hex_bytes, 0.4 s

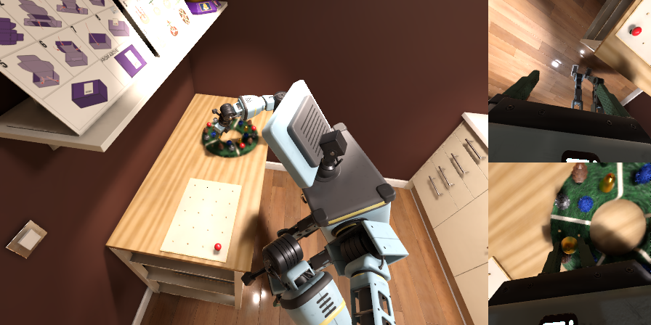R -129 902 1050, -29 94 17, 52 1 85, 30. L 101 733 201, -1 100 0, -18 0 98, 110. Base. Camera 1837, 2 73 68, 100 -3 0

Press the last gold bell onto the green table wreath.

7E58EE98D7DE7FB872FF3800800800800800800000800800800
